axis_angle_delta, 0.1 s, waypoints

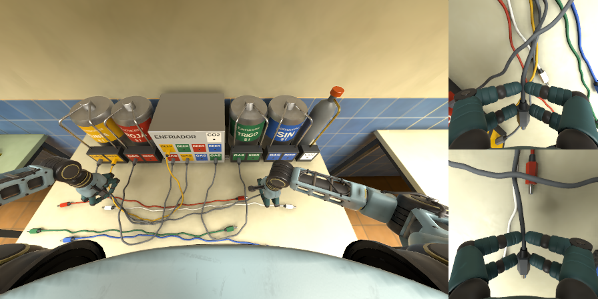R 327 -180 57, 0 -1 -100, 99 16 0, 2, tips 19 -8 108, 19 10 108, -19 16 108, -19 -15 108. L 324 485 95, 1 0 -100, -86 51 0, 2, tips 19 8 108, 19 -10 108, -19 -15 108, -19 15 108. Base. Head 0 56. Camera 124 2 716, 56 0 -83, 0 -100 0

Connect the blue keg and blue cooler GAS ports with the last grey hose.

right position: 4.0 -1.0 0.2; rotation: 0.00 -0.03 1.00 17.5; gripper: 0.0; thumb: 0.0 0.6 -0.4; index: 0.0 -0.9 -0.6; middle: 0.0 -0.9 -0.5; ring: 0.0 0.8 -0.5
left position: 5.4 -8.3 4.0; rotation: 0.00 -0.04 -1.00 16.9; gripper: 0.0; thumb: 0.0 -0.5 -0.4; index: 0.0 0.9 -0.6; middle: 0.0 0.8 -0.5; ring: 0.0 -0.9 -0.5
base: 0.0 0.0 0.0
head: -0.4 -0.8
